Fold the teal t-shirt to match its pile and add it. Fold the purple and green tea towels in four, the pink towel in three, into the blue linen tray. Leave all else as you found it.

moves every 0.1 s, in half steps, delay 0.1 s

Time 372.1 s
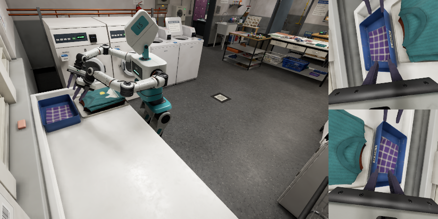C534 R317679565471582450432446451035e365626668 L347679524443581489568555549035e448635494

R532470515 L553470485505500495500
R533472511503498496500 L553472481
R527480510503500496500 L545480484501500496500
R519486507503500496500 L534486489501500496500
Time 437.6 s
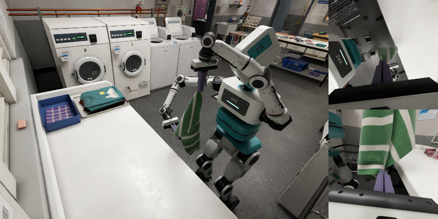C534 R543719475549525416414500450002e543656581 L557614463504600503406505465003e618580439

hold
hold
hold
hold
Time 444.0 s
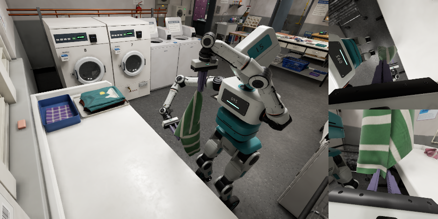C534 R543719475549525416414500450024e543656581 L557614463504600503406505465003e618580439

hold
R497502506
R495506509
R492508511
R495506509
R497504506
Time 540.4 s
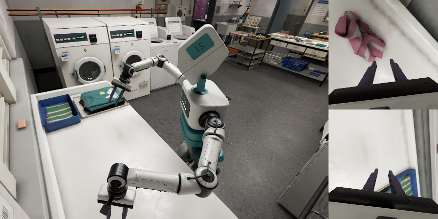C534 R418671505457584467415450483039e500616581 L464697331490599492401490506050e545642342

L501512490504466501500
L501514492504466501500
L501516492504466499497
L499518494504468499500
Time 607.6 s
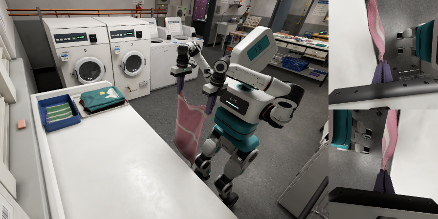C534 R532634488502600498418500442003e554584559 L568634438498600502582500557003e635584407

hold
hold
hold
hold
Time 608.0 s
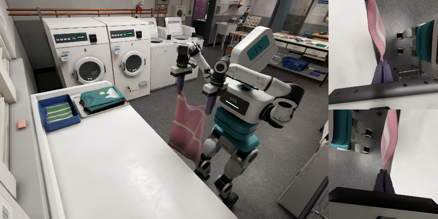C534 R532634488502600498419500442003e554584559 L568634438498600502582500557003e635584407

hold
hold
hold
hold
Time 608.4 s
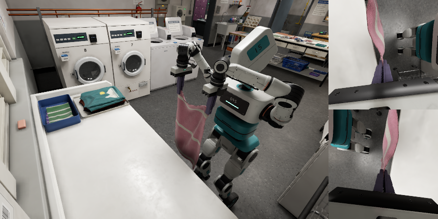C534 R532634488502600498419500442003e554584559 L568634438498600503582500557003e635584407

hold
hold
hold
R498500502 L502502498500498500500
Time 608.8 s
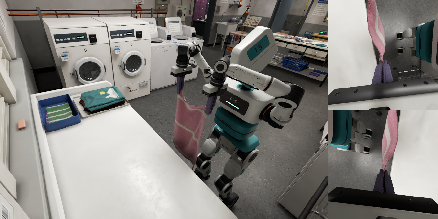C534 R532634488502600498419500442003e554584559 L568634438498600503582500558003e635584407

R495502505 L505502495
R493504509502500502500 L505504491498500500500
R492506511504500503500 L506506489496500497500
R492504511504502503500 L507504491
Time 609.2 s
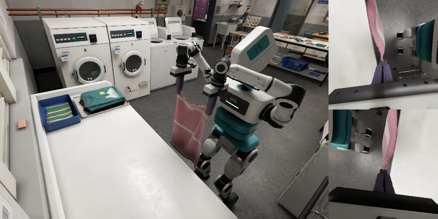C534 R531634489502600498419500442003e554584560 L568634437498600502582500558003e636584406

R495504507 L505502493498498498500
R497502504502500502500
hold
R500498500500500500500 L500502500
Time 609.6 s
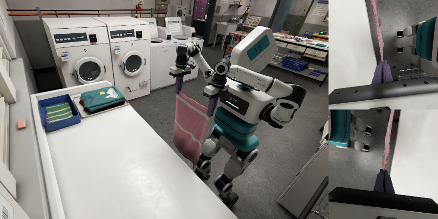C534 R530635491500600500418500442003e554584560 L569635436500600500581500559003e636584405

hold
R500500500 L500500500
hold
hold
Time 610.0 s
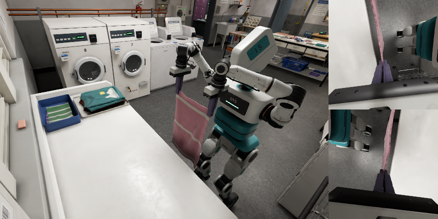C534 R530635491500600500419500442003e554584560 L569635436500600500581500559003e636584405

hold
hold
hold
hold
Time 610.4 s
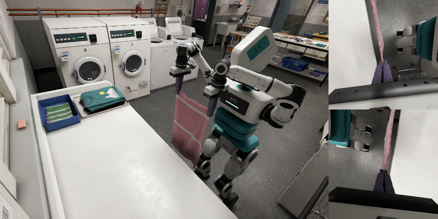C534 R530635491500600500419500442003e554584560 L569635436500600500581500559003e636584405

hold
hold
hold
hold
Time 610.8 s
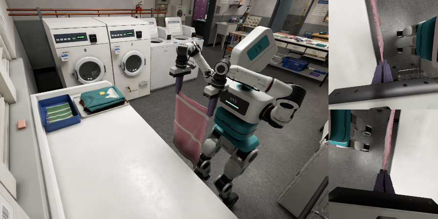C534 R530635491500600500419500442003e554584560 L569635436500600500581500559003e636584405

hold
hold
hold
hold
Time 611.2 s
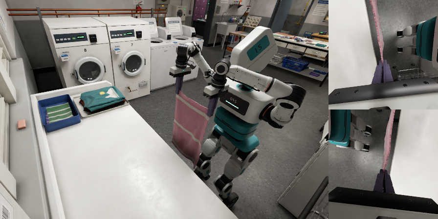C534 R530635491500600500419500442003e554584560 L569635436500600500581500559003e636584405

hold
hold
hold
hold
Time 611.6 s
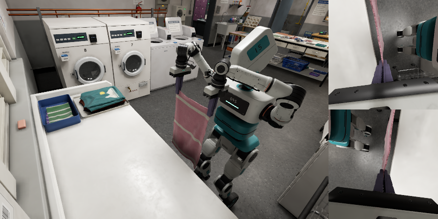C534 R530635491500600500419500442003e554584560 L569635436500600500581500559003e636584405

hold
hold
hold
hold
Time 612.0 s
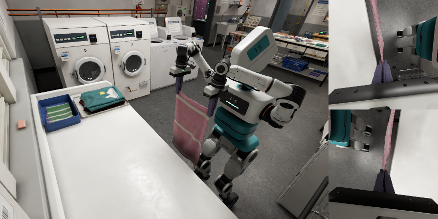C534 R530635491500600500419500442003e554584560 L569635436500600500581500559003e636584405

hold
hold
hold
B505500500
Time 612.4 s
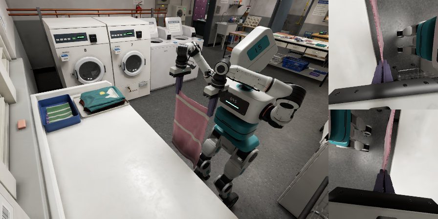C534 R530635491500600500419500442003e554584560 L569635436500600500581500559003e636584405

B516500500
B530500500
B543500500
B553500500
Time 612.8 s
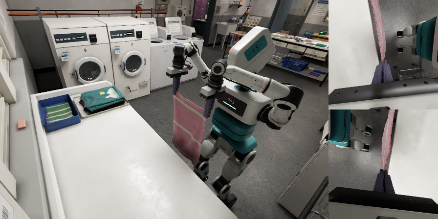C534 R525635488500600500419499442003e549584557 L564635433499600500581501559003e631584402

B558500500
B559500500
B555500500
B548500501
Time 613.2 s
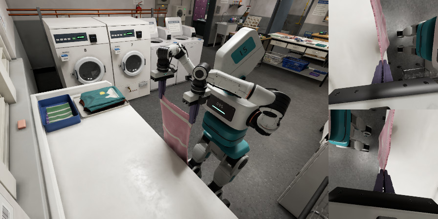C534 R501635472500600500419500442003e528584543 L541635417500600501581500559003e611584388

B536500501
B522500500
B508500500
hold
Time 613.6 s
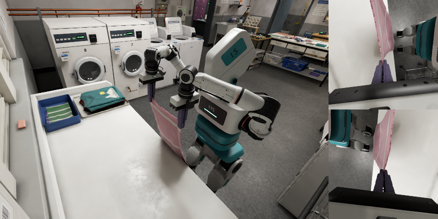C534 R489635464501600500419501442003e514584534 L529635409500600501581499559003e597584379

hold
hold
hold
hold
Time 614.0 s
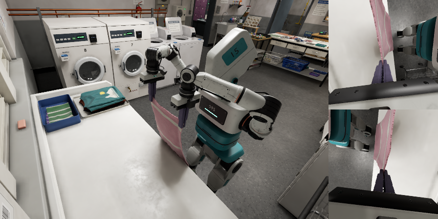C534 R490635465500600500419500442003e514584534 L530635410500600500581500559003e597584379

hold
hold
hold
hold
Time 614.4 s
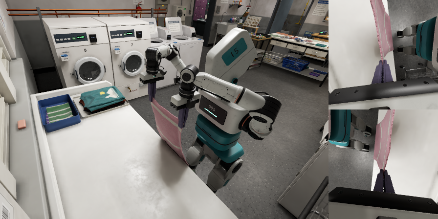C534 R490635465500600500419500442003e514584534 L530635410500600500581500559003e597584379

hold
hold
hold
hold
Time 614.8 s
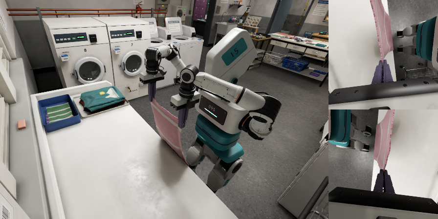C534 R490635465500600500419500442003e514584534 L530635410500600500581500559003e597584379

hold
hold
hold
hold
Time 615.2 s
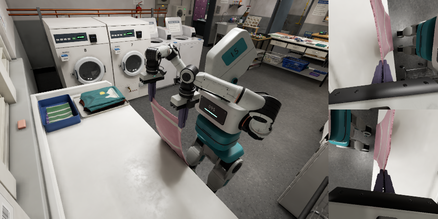C534 R490635465500600500419500442003e514584534 L530635410500600500581500559003e597584379

hold
hold
R491502493 L491502493
R480506485 L480506485
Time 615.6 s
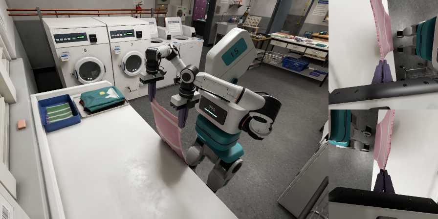C534 R490635465500600500419500442003e514584534 L529635409500600500581500559003e597584379

R467512477 L469512476
R458516470 L460516470
R454518467 L458516470
R456518470 L458518468498502502500
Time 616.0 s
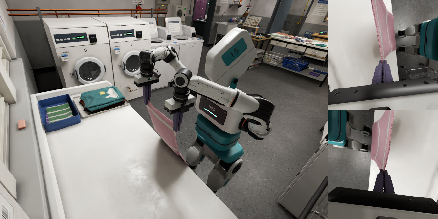C534 R483638459501600500419501442003e511586528 L522638404500600501581499559003e592587380

R457520472 L460520470
R458520470e489510460 L460522470
R458522470499502504500e491510462 L460522470
R459524472497502504500e490514468 L460524470498500502500
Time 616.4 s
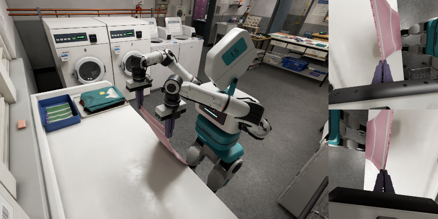C534 R473642453500600500419500442003e508589519 L513642397500600500582500558003e586591381

R461528472497500504500 L461528472497500504500
R461530472497500506500 L461528474497500506500
R461532472497500506500 L461532472497500506500
R461532474 L461534472495500505500
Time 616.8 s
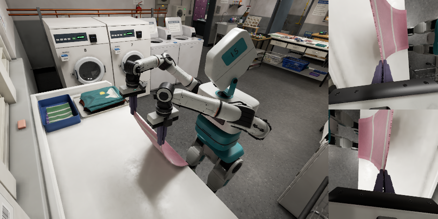C534 R465648446497600499419497442003e505592511 L505648392498600499582503558003e580596382

R463536475497500504500 L463536475
R463536475495502505500 L463536475497500504500
R465536475495500505500e484530484 L465536477497500506500
R465538475497500506500e486532482 L465536477495498505500
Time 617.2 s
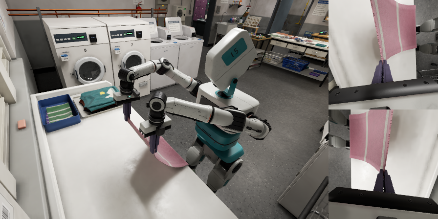C534 R457656441495600496418494443003e502598505 L497656386495600497582506557003e574602383

R467538477497500506500 L465538475495498505500
R467538477495500507500 L467538475495500507500
R469538477495500507500 L469538477495500507500
R469540477495500507500 L469540479495500507500
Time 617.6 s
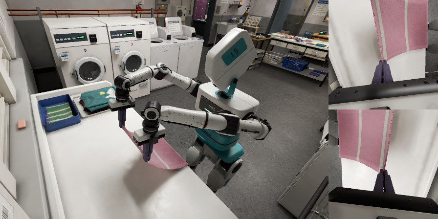C534 R449665436491599494419489442003e500604501 L490665381491599494581511558003e570608384

R469542477495500507500 L469542477495500507500
R469542479495502507500 L469542479495500507500
R471542480495502507500 L471542480495500507500
R472544480495500507500 L471544480495500507500
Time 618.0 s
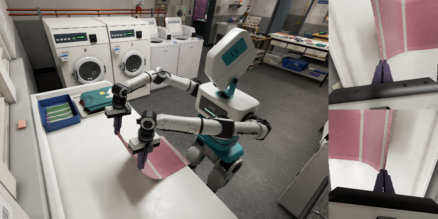C534 R443674431487599491419484443003e498610497 L483674376487599490580516557003e567614385

R472546480495500507500 L472546480495500509500
R472544482495500507500 L474546482495500507500
R478538485495500507500 L478536485495500505500
R485528490 L483526490497500506500
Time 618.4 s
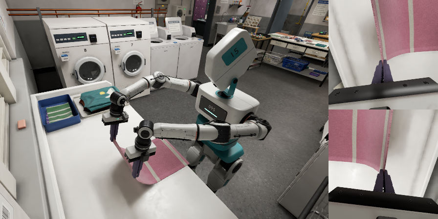C534 R437684427482598487420478444003e496616494 L477684372482598487579522557003e565619385

R493512495497500504500 L493512495
R498502498 L498504498
hold
hold
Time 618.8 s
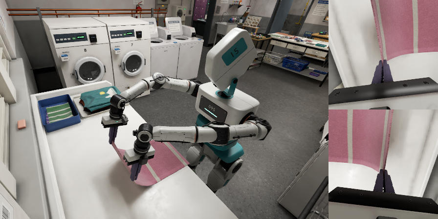C534 R436686426480597486421476444003e496618494 L476686371480597486579524556003e564622385

hold
hold
R502500500 L502498500
hold
hold
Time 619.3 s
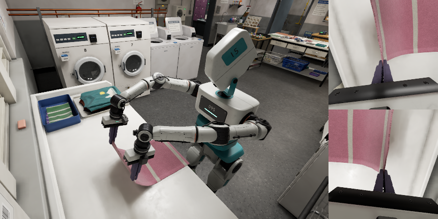C534 R436686426480597486421476444003e496618494 L476686371480597486579524556003e565621384

hold
hold
L500500502
hold
hold
L500500500
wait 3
R491502493498500502500 L489504492498500502500
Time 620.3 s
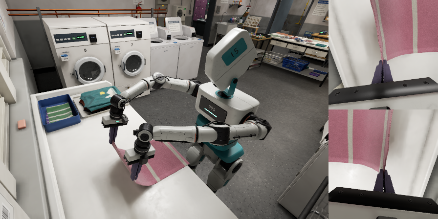C534 R436686426480597486421476444003e496618495 L476686371480597486579524556003e565621384

R482504487495500505500 L480506487495500505500
R483508490495498509500 L480510487493500507500
R493508495492498511500 L489508492491500509500e512484489
R509506507492500511500 L509508507492500511500
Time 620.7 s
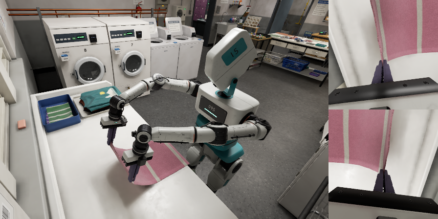C534 R433687424477596484422472444003e496619494 L473687369477596484578528556003e563623386

R528506520493500509500e491472567 L528504518492500511500
R541506528493500509500e491476580 L541504528494502511500
R544506532493500509500e491486580 L546506533495502509500
R542508530493500509500e494492570 L544510532495500509500
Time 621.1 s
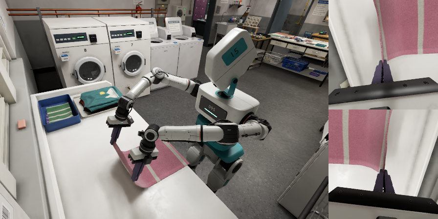C534 R437689427470593479424464446003e494613508 L476689372471593478576537554003e572613378

R541512526493500507500e498498558 L541514528493500507500
R537518525495500507500e497506550 L537518525495500507500e522482489
R533522523495500507500e498508544 L533520523495500507500e518494484
R531526521495500507500e496514540 L531524523495500507500e514496488
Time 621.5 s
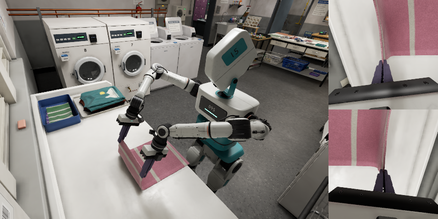C534 R447691434463589474427455448003e493613521 L487692379463589474573545551003e579606375

R529528522495500507500e494522540 L531526523495500507500e510500489
R529528522495500507500 L529528520495500507500e506508487
R529530520493500507500 L528528520495500507500e503506492
R528530520495500509500e498524530 L528530520495500507500e498504498
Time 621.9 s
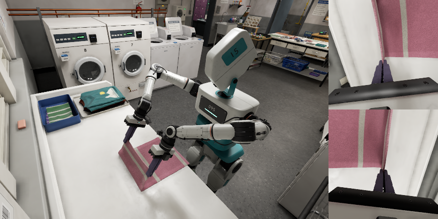C534 R453697439458586470430449450003e492616530 L493697384458586470570552549003e581606372

R528530520495500507500e494536531 L528530520493500507500e497512494
R526530520495500507500 L528530518493500507500e495522489
R526530518495500509500 L526530518495500509500e495522491
R526530518495500509500 L526532518495500509500
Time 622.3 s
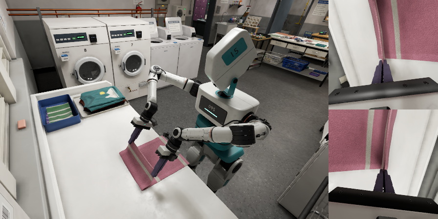C534 R459704443453582467433442453003e491622536 L499704388453582466567558547003e580609370

R524532517495500507500 L524532515493500507500
R518528515495500505500 L520528513495500505500
R515520510495500503500 L515520510497500504500
hold
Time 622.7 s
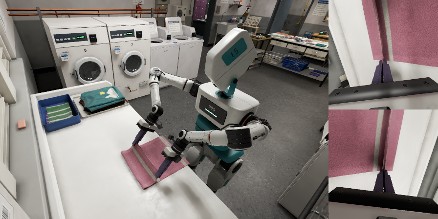C534 R464710447448577463437437455003e491627539 L504710391448577463564563544003e578613370

R502502500500500502500
L500500500
L500500500500500502500
hold
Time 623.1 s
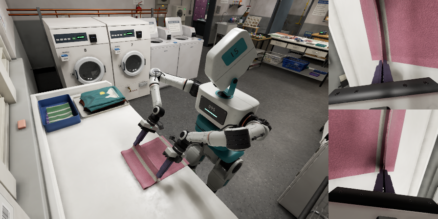C534 R466711447448577463437436456003e491628540 L505711392448577463563564544003e578613371

hold
hold
R502502502 L504502503
R505502505498500502500 L507502505498500502500
R509506507497500504500 L511504508497500504500
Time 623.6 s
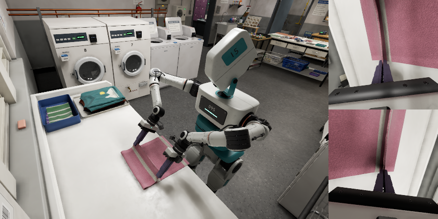C534 R466711447448577463437436456003e491629540 L506712392448577463563564544003e578614370

R513508510497500506500 L515506510497500506500
R513508508497500506500 L515508510495500505500
R513508508497500506500 L515510510495498505500
R513510510497500506500e500526516 L515510510495498505500
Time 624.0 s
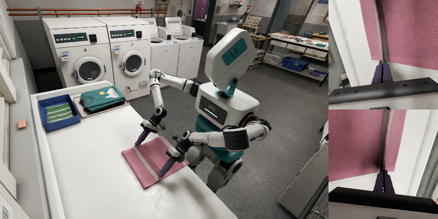C534 R468713449445574461440433457003e491631542 L508713394445574461561567542003e576615371

R513510510495500505500e501530518 L513510510
R511508508e502522514 L509508507497500504500
R507506505497500504500e501514506 L507508505497500504500
R504504503
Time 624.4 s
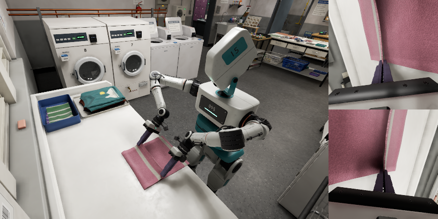C534 R471715451443571459442430459003e491636544 L511715396443571459558570541003e574617373

hold
L500500500
hold
R500500500500498500517 L500500500500500500517
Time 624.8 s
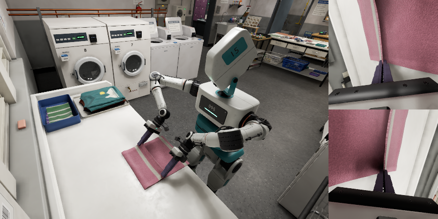C534 R471715451442570459443429459003e491637545 L512715396443571459558571541003e573618373

hold
hold
hold
hold
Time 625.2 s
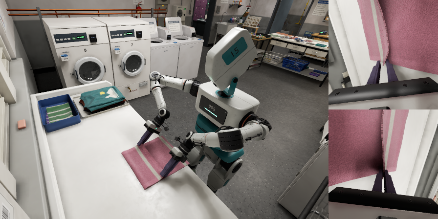C534 R471715451442571459443429459017e491637545 L512715396443571459558571541020e573618373

hold
R500500500
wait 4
R504498501 L502498502
R508496503500500498500 L506496503500502500500
R515494508 L513494510
R522492515500500500503 L522492515500500500503
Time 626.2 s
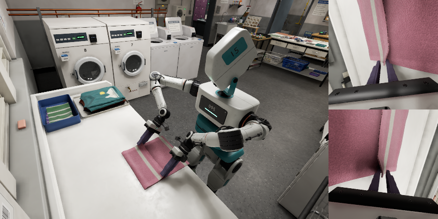C534 R472715452443571459443429459020e492637545 L512715397442571459558571540020e573617373

R528492520 L529492520e499492510
R531492523500502500508 L531492523500500500508e496492512
R529488522 L529490520e497492510
R526484518500500500508 L526484518500500502516e499490508
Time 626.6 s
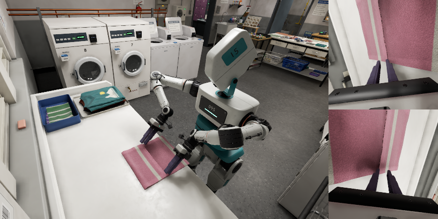C534 R478713456443571459442429459028e493637549 L518713401442571459558571540020e573616374

R522478515498500502500 L524478515e501488510
R518472513498500502510 L520470513498500502510
R511474508 L513468510
R504486503 L507470507
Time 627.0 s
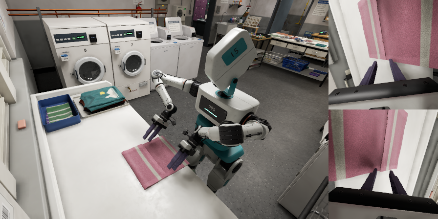C534 R483708459442570458443428460046e495636553 L523708404441570459557572540046e573613376

L504482503
hold
hold
hold
L500500500
